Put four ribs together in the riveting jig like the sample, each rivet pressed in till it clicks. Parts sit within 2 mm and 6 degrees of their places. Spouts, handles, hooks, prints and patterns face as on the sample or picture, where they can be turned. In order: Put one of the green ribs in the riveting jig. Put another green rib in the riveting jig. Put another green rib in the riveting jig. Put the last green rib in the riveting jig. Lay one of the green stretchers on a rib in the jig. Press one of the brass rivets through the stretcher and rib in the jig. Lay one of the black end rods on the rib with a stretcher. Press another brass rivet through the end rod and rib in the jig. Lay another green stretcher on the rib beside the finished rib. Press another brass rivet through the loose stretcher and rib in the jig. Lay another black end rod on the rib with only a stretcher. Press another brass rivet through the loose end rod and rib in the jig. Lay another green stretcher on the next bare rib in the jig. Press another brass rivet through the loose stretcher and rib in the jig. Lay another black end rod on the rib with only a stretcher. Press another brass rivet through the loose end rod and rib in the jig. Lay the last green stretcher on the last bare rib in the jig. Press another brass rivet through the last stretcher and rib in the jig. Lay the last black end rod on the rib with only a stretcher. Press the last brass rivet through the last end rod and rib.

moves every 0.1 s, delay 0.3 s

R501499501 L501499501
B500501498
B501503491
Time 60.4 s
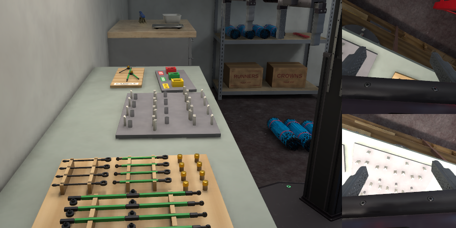C521 R549538538500600500543500410110e595510611 L575538477500600500543500410110e631442437

B502506482
R500500501 B503509473
L500500501 B504512465
B505515457
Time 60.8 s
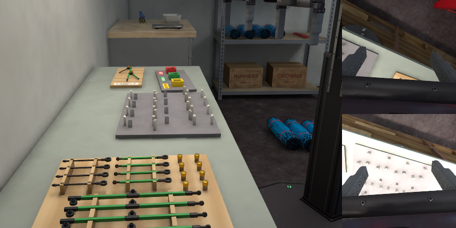C521 R548538540500600500540500408110e597510611 L573538477500600500540500408110e627441436

B506517450
B507519443
B508521437
B508523432
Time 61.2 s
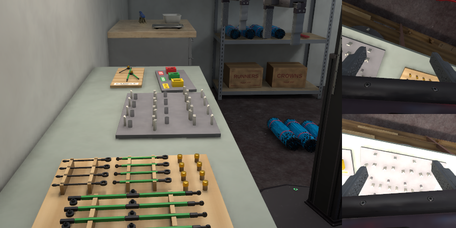C521 R545538545500600500528500404110e603510609 L563539480500600500528500404110e611442432

B509524428
B509525424
B510526422
B510527421
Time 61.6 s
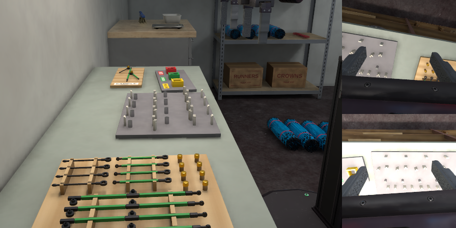C521 R543538553500600500508500400110e612510605 L546539486500600500508500400110e584442430

B510527420
B510526420
B510526422
B509525425
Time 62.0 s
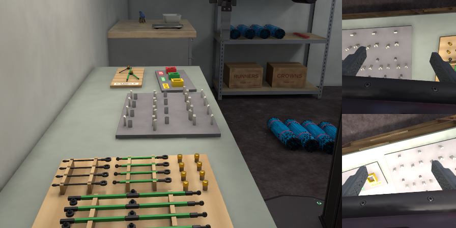C521 R542538564500600500483500401110e622510597 L529539498500600500483500401110e552442434

B509524428
B509522433
B508521439
B506519444
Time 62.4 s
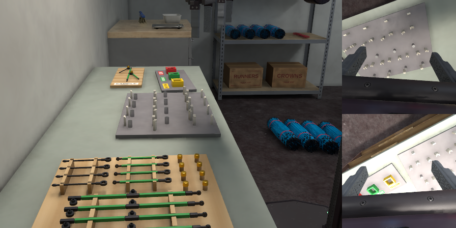C521 R544538575500600500460500408110e630510588 L516539514500600500461500408110e523442446

B505516451
B505514458
B504511467
B503509475
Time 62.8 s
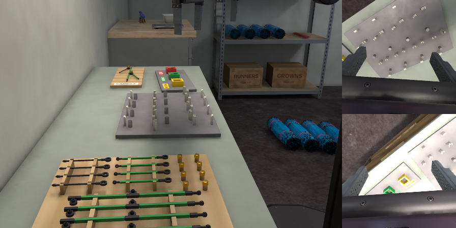C521 R547538582500600500445500417110e634510580 L509539527500600500445500416110e504442459

B502506483
B501503492
hold
hold
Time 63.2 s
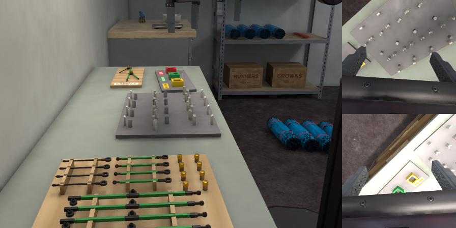C521 R549538585500600500438500421110e635510576 L506539533500600500438500421110e495442467

hold
hold
hold
R501500500 L501500500
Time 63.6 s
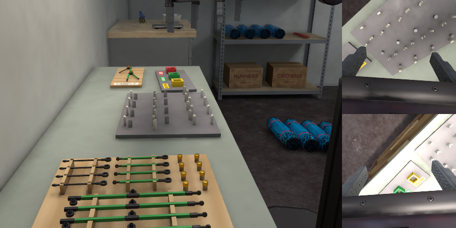C521 R549538585500600500438500421110e635510576 L506538534500600500438500421110e495442467

R502504500e498505500 L502504500e500505501
R502511500e498512500 L502511500e500512501
R502518500e498518500 L502517500e500518501
R501523500e499520500 L501522500e500522502
